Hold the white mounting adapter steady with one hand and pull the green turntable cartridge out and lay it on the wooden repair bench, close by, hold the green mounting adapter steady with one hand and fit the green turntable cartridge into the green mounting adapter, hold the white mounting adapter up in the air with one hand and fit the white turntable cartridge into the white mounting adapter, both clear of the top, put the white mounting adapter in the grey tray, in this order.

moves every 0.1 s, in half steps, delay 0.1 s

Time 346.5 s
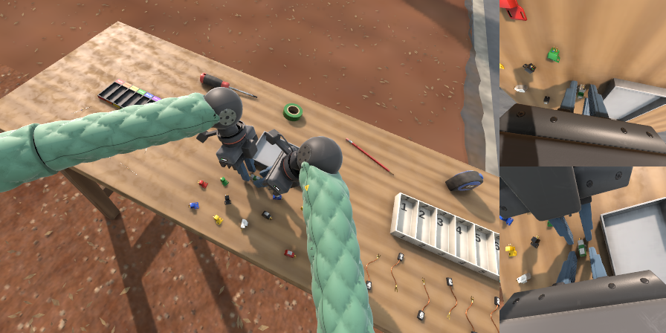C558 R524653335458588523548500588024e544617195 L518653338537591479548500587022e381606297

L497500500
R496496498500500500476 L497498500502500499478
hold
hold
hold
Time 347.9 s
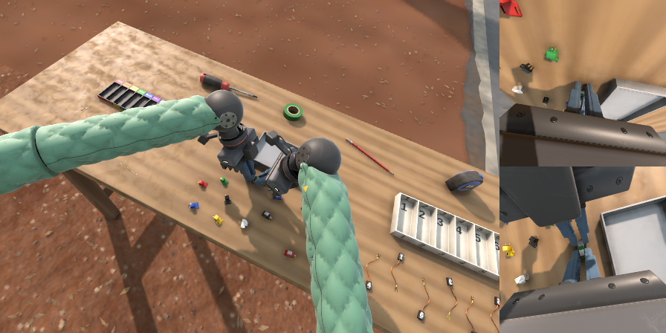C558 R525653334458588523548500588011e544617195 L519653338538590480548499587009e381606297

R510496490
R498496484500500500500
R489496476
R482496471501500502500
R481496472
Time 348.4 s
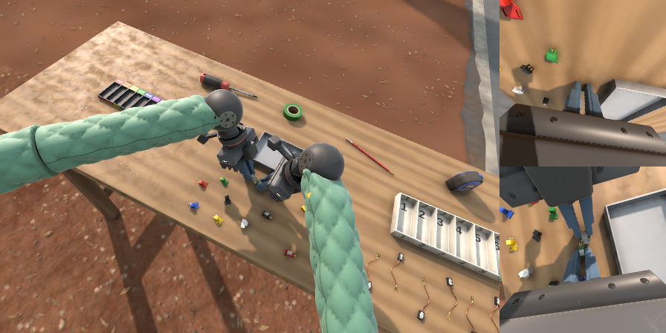C558 R524653330459588523548500588011e546617190 L518653338537591480548500587009e381606297

R485498478
R490500485
hold
R496500498
hold
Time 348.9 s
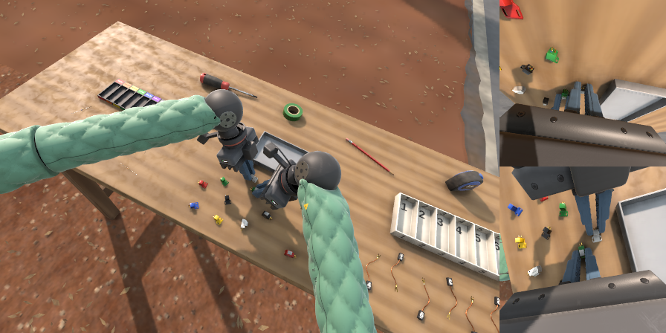C558 R523654327458588523548500588011e548619187 L518653338537591480548500587009e381606297

hold
R496496498500500500513 L496496498500500500513
hold
hold
hold
hold
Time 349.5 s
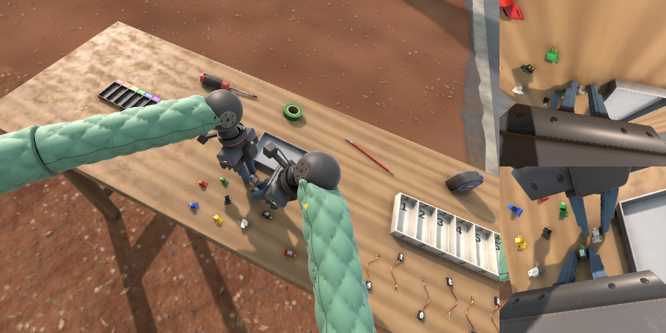C558 R522654327458588523548500588024e548619187 L518654338537591480548500587022e381606297

hold
R499494498 L496490501
R502490499 L493484501
R506482495 L484472502
R508476494500498500500 L474466503500504500500
R509476493 L456472499500514500500
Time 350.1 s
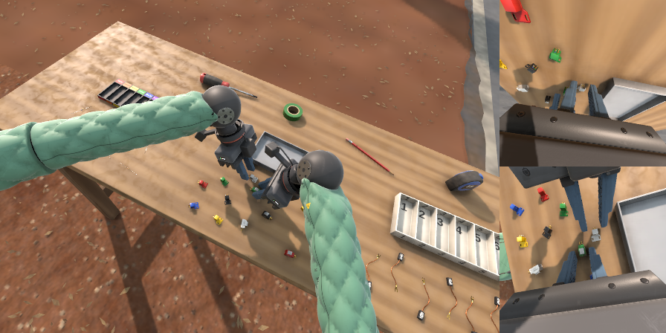C558 R524651326458588523548500588024e548617187 L516649338537591480549500587022e378605298

R506478495 L437484494500524500500
R505486496 L423496489497530500500e459510512
L420498489497530500500
L439498490497524500500
L465498492500514500500
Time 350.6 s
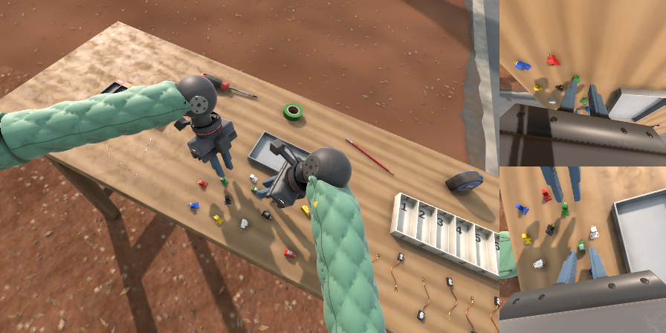C558 R525649325458588523547500588024e549616187 L500648337532591472566500575022e366606302

L485498494500506500500
hold
L497496500
hold
hold
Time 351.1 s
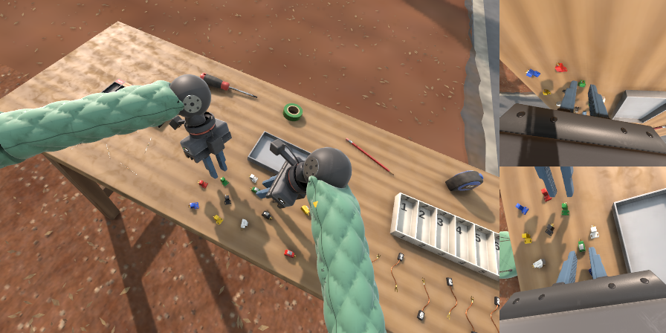C558 R525649325458588523547500588024e549616187 L497648336531590470569500572022e363607303

hold
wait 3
R500496497 L499498498
hold
hold
L499496498
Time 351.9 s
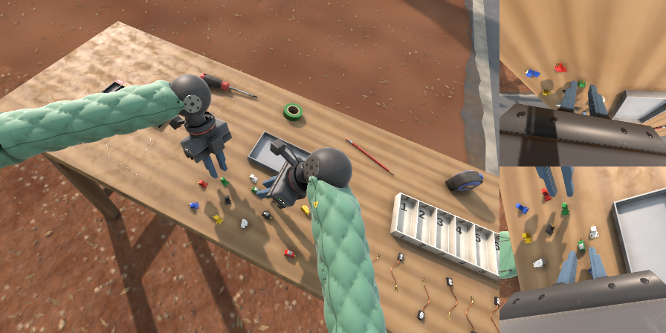C558 R526649325458588523547500588024e549616187 L497648336531590470569500572022e363607303

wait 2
R497498500 L499498498
R494500499 L500500497
R493508501 L501508494
R490512503 L502514493
R488516504 L502516493
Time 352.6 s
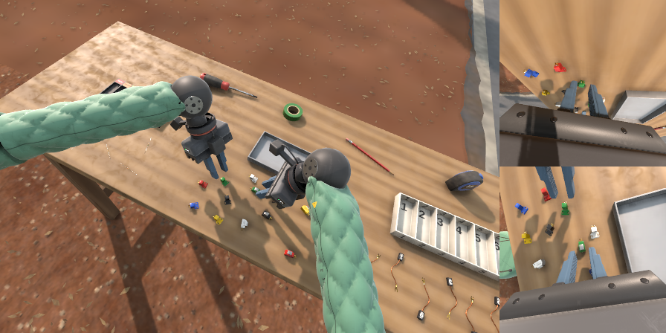C558 R525650325458588523547500588024e549617187 L498649336531590470569500572022e364608303

R487514506 L502514493
R490508503 L501508494
R493502501 L501504494
L499498498
R496498498503500500476 L499498498500500500478
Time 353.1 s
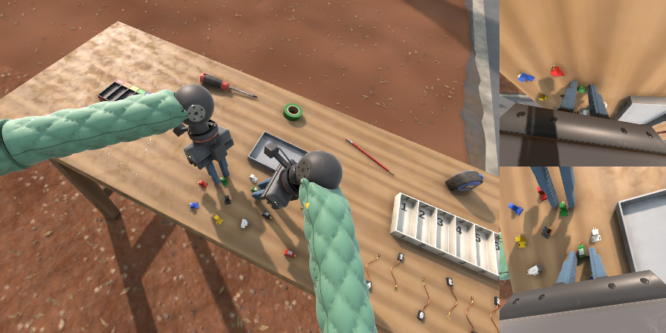C558 R523653326458588523547500588024e548619187 L499653334531590470569500572022e365610302

R497496500 L497496500
R499496498500500500500
R497496500
hold
hold
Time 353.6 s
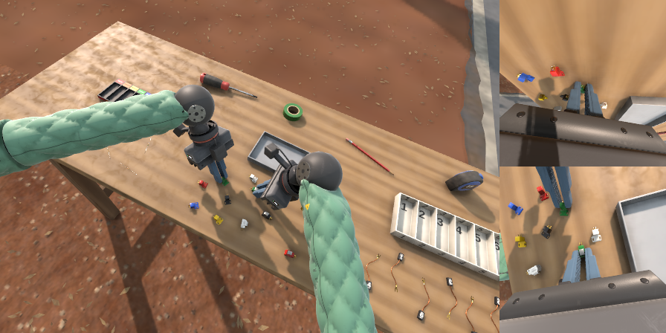C558 R523653326457587523547500588011e548619187 L499654335531590470569500572010e365610302

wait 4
R497496500 L497496500
hold
hold
R497496500 L496496498
hold
hold
R497490500
R497484500
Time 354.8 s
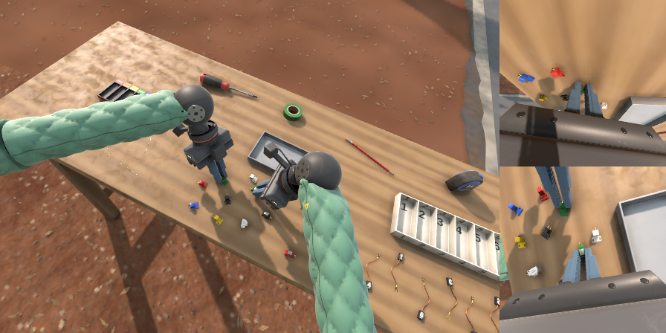C558 R523654327457587523547500588011e548619187 L499653335531590470569500572009e365610302

R496474498
R490468497500504500500
R470470498500514500500
R450482498500524500500
R436494497500530500500
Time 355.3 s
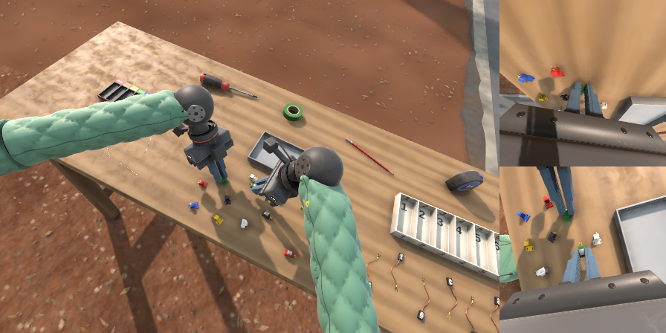C558 R519648327459587526553500585011e549618186 L499653335531590470569500572009e365610302

R438500498500530500500
R450504501500524500500
R468508502501514502500
R481510505e482520516
R488510507e480518520
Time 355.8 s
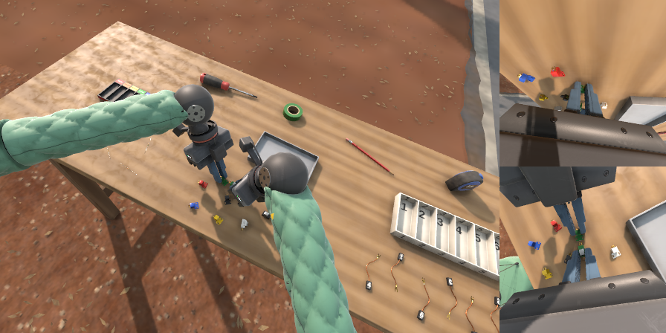C558 R508649327465587533568500573011e548620185 L499653335531590470569500572009e365610302

R491508507
R491506505
R493504501499500498500
R496500501
hold
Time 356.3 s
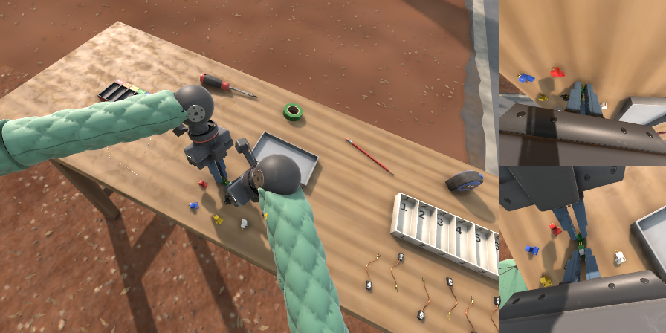C558 R506652328465587533569500573011e546622186 L499653335531590470569500572009e365610302

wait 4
R497496500
R496498501
R493498501503502500500
R491500502
R494500502503502500500
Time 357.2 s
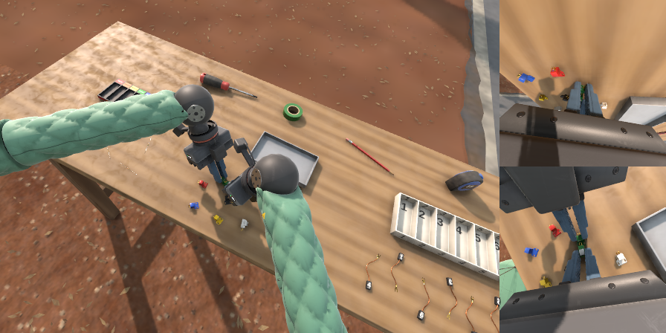C558 R505652329465587535569499572011e546623186 L499653335531590470569500572009e365610302

R492500503
R492498503
R491496505
R491496505
R489496506
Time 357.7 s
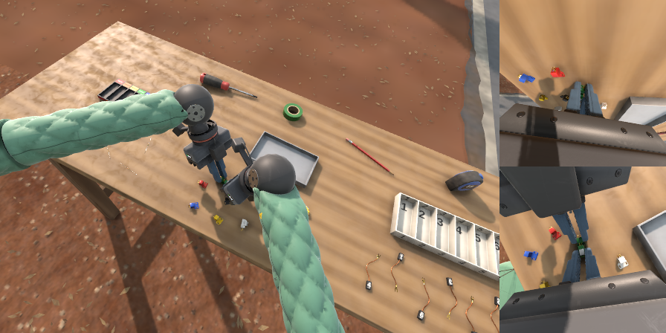C558 R504653330465587535570499572011e546623187 L499653335530591470569500572009e365610302

R489496506
R488496507
R488496507
hold
R491496505
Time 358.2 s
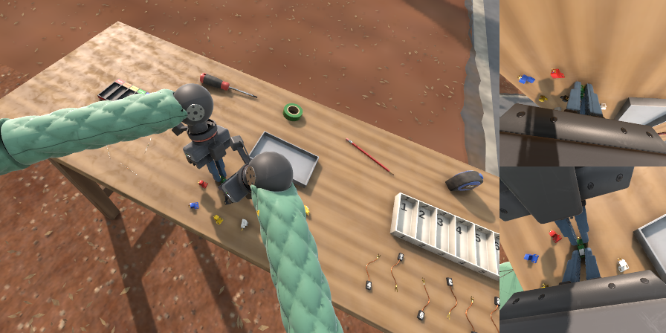C558 R503653331465587535570499572011e545623188 L498653335530591471569500572009e364609302

hold
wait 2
R496496498
R499496496500500500500
R501496494499500498500
hold
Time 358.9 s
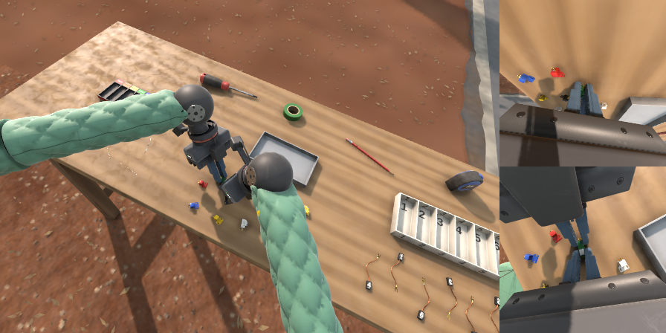C558 R503653330465587535570499572011e545623188 L499653335530591470569500572009e365610302

R499496498
R499496498
hold
hold
R499496498500500500513 L497498500500500500513
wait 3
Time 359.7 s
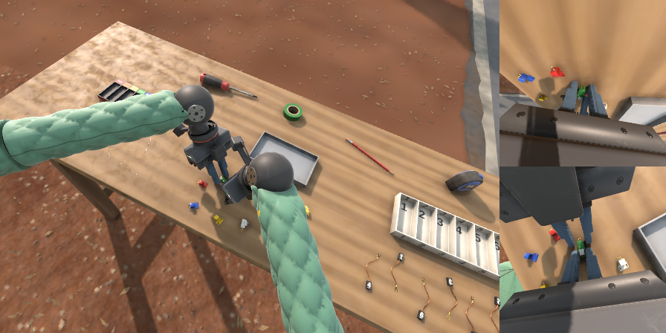C558 R503653330466587534570499572024e545623188 L499654335530590470569501572022e365610302

hold
hold
R499490496499500498503
R502484493
R507472489502498499500
R510468487502494496500
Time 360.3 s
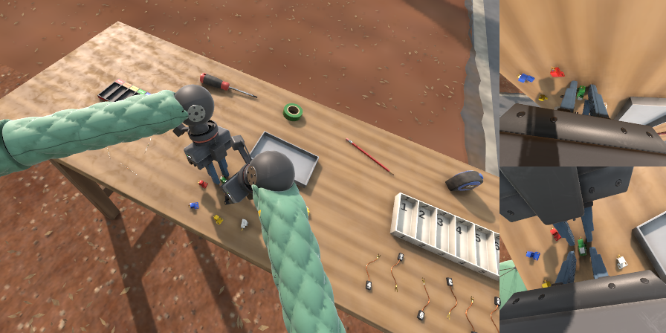C558 R504651329466588534569499572027e546622187 L499654335530590470569501572022e365610302

R510472484503484490500
R506484482505468483500
R507492477507450474500
R509494473510436467500
R511496471510428464500
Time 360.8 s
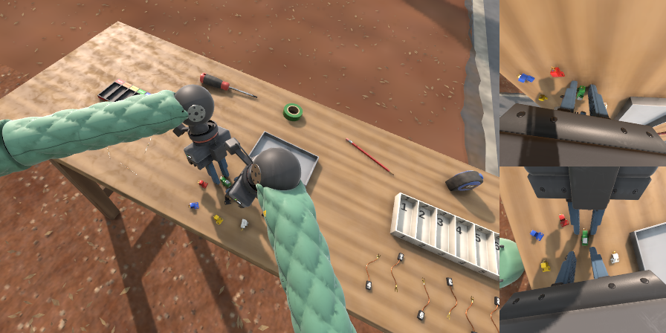C558 R507647324471591529541484590027e549616186 L499654335530590470569501572022e365610302

R511498471508424465500 L497494500
R509496470504422466500 L496490501
R509498470502422468500 L492482503
R509498470502422470500 L493472508500498500500
R509498470500422474500 L500466510500494500500
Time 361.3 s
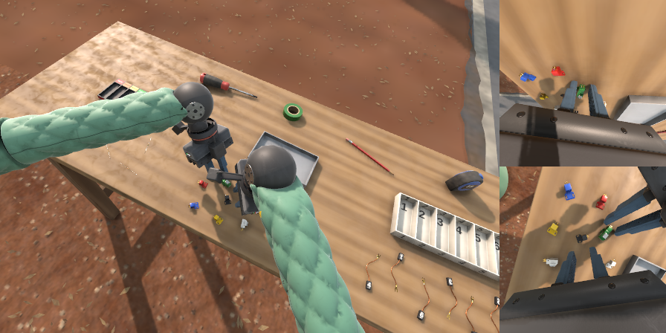C558 R510647318482597519475477594027e552610186 L498652335530590470569501572022e364609302

R511498471497420474500 L527474509503486500500
R511500471496418475500 L556488507503476500500e569482484
R509502470494420479500 L573496506501470502500
R511502471492420481500 L576498509500468500500
R507500474490430485500 L555498505502476499500
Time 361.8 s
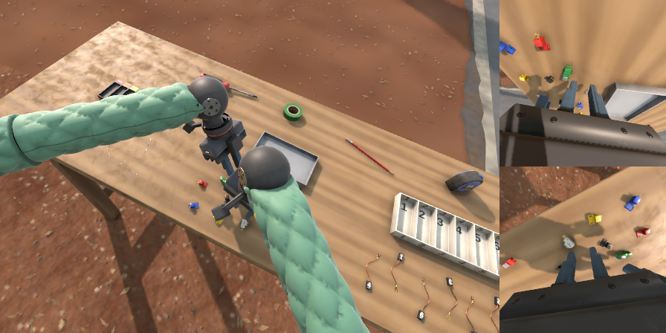C558 R513648310493600507416490554027e554603185 L510648338534591477555501583022e373605301

R505498478490442487500 L528498503502486499500
R502498486494462492500 L507496502
R499496493496480495500
R500498497499494498500
R499496498500498500500
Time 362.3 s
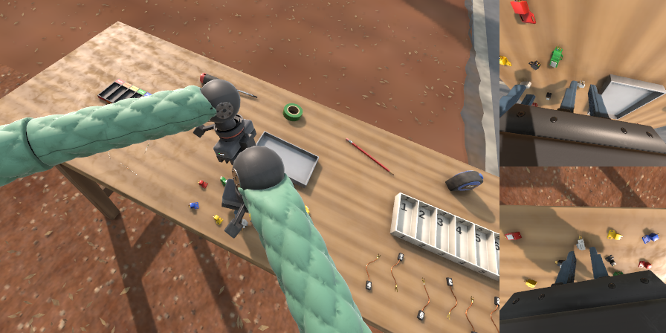C558 R515649306500600500402500519027e555599186 L516648339537591480548500588022e379604298

hold
R497496500
L496496498
hold
hold
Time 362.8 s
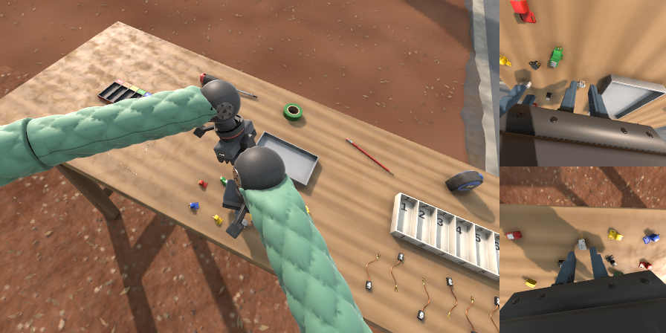C558 R515649306500600500402500519027e555599186 L516648339537591480548500588022e379604298

hold
R499498498 L499498498
R499502498 L500500497
R499508498 L502506496
R497514500 L503512495499500498500
R496518498 L505518493
R496518498499502498500 L505516493
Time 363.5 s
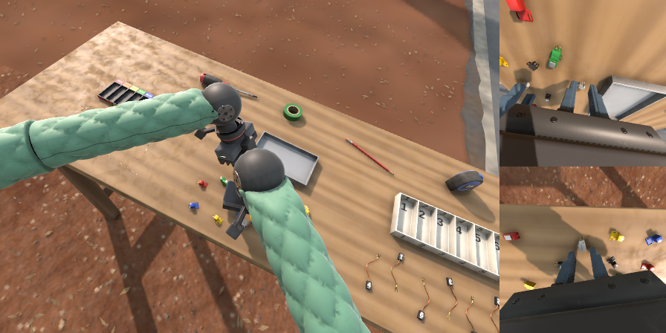C558 R515652306500600501402500519027e555601186 L517651338537591480548500588022e381606297

R499512498 L503508495
R497506500 L500502497
hold
hold
R497496500500500500473 L497496500500500500478
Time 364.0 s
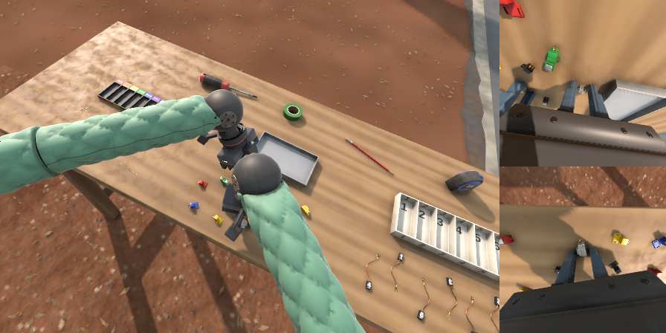C558 R515655306500600500402500520027e554602186 L518653338537591480548500588022e381606296

hold
hold
hold
hold
hold
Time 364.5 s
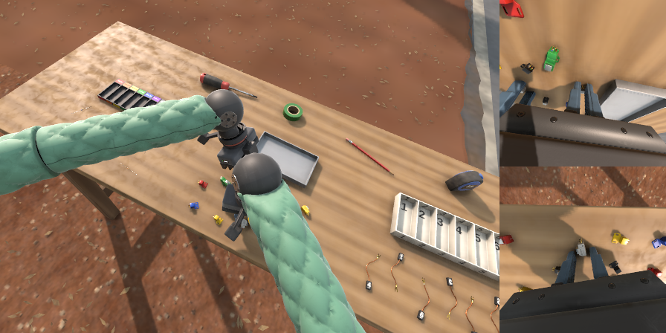C558 R515655306500600500402500520024e554602186 L518653338537591479548500588009e382606296

hold
hold
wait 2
R498490497
R498484497
R500472497
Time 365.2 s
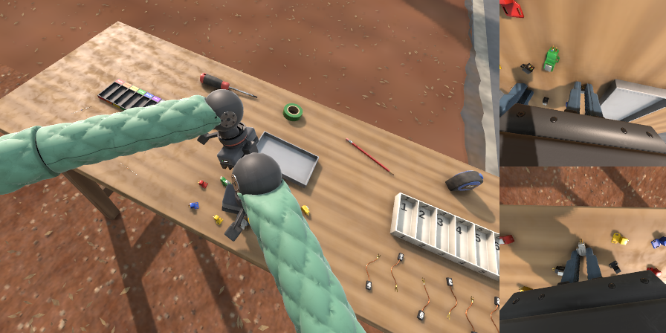C558 R515653306500600500402500520014e555601186 L518653338537591479548500588009e382606296

R500464497501504502500
R503466498499516506500
R505476496496530508500 L496494501
R509486495494548512500 L494484502
R512488496492562516500 L494474502502500499500
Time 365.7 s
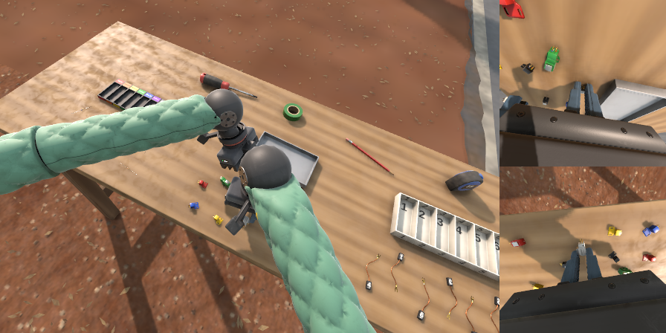C558 R516648306496600499406497534014e555600185 L518653338537591479548500588009e382606296

R513488497488572520500 L494464499505502496500
R512488496485574520500 L493462495508504494500e500490503
R510488497481574518500 L493466488519512485500e475500510
R512488499478574517500 L492472481533518477500e453514514
R510488500474574518500 L492476471549526469500e434526516
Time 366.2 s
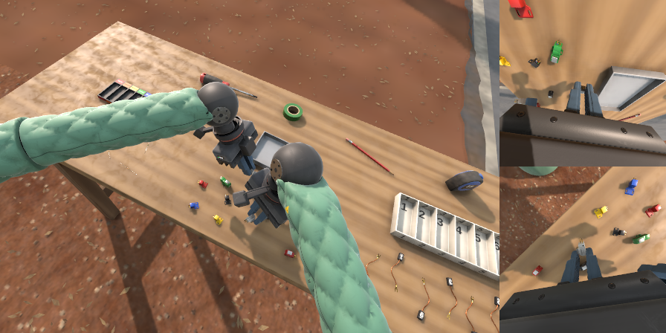C558 R520645305477597494446492584014e555602184 L517646337542590487552488584009e376604299

R512488499472574517500 L493472462560530466500e428526516
R512488499470572516500 L493470459566530468500
R512488499466572514500 L494470457569528471500
R511486501463570514500 L497472457568524477500
R510488503461566512500 L496474460565520482500
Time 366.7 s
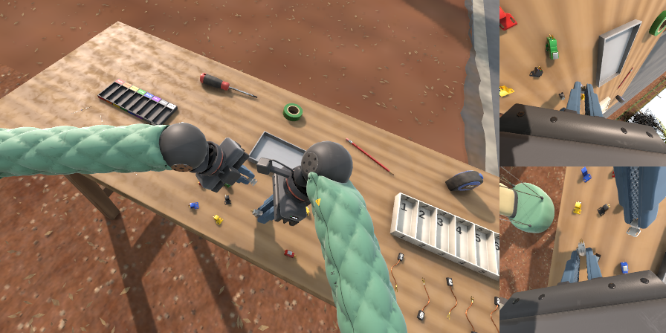C558 R524643305457589489514519597014e554604185 L516639327567571523559431542009e353609305

R508488504461562512500 L497476467554514488500
R505488503465556510500 L497482477539508492500
R499490506472542507500 L499488486522504495500
R495490509482526504500 L498494494510502497500
R487490516491512502500
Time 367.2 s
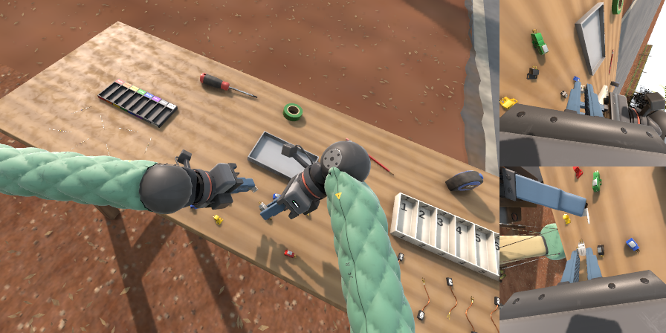C558 R525641307445582486548545576014e553605187 L516635321573557537556419515009e350611305

R485490520
R484490518
R487492516
R492494509 L496496498
hold
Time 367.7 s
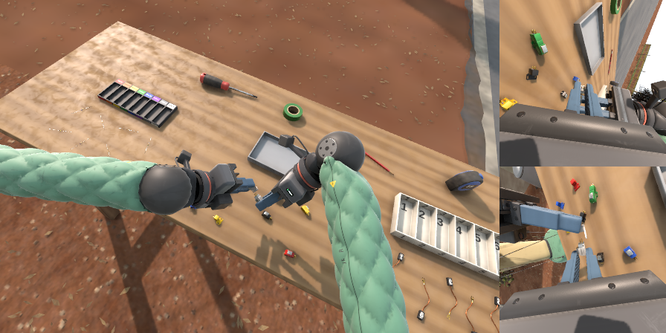C558 R522640311444582486550547573014e551604191 L516635321573557537556418514009e349611305

hold
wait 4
R496496501
R494496502500498500500
R494494505502496499500
R493494508503496500500
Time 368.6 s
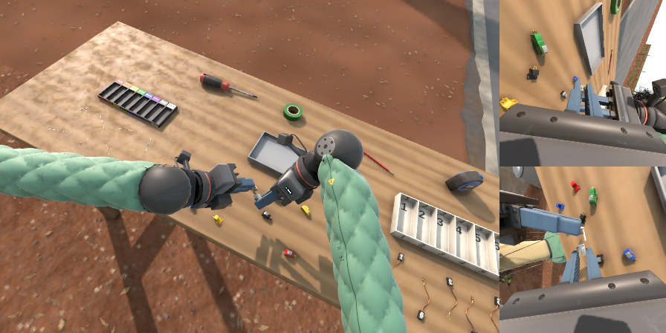C558 R522640312444582486549547573014e550604192 L516635321573557537556418514009e349611305

R492494509503496500500
R492496506
R494494505500498500500
R492494503
R491492505
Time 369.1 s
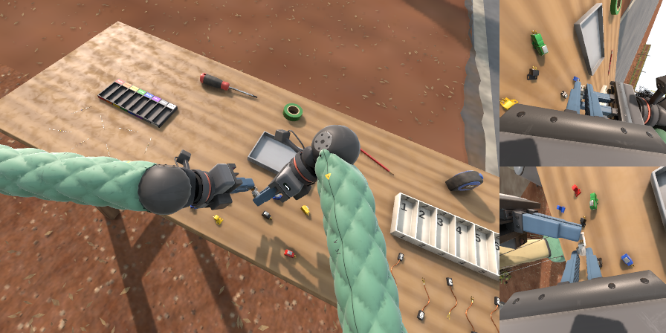C558 R521639314444582485547546575014e549604195 L516635321573557538556418514009e349611305

R489492506
R489492506
R488492507
R488492507 L502498493500502500500
R488492507
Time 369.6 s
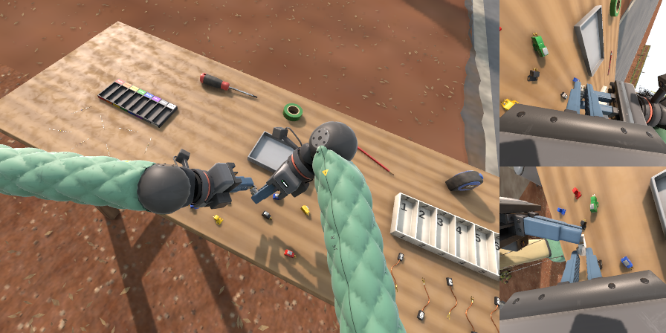C558 R520639315444582485547546575014e548603196 L515635322573557538556418514009e349611305

hold
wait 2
R493494501
R496494498500502500500
R499496496
R499498496500502500500
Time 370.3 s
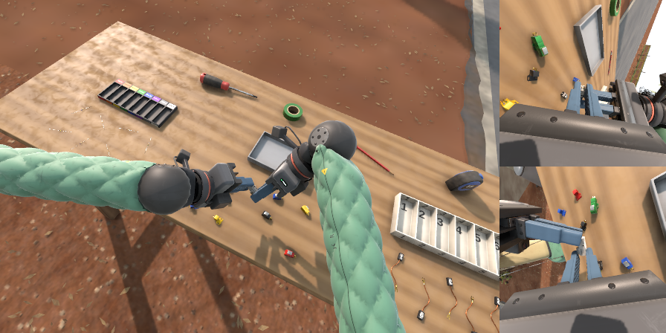C558 R520639315444582485548546575014e548603196 L516635322573557538556418514009e349611305

R499498496
hold
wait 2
R497496500499500498515
hold
hold
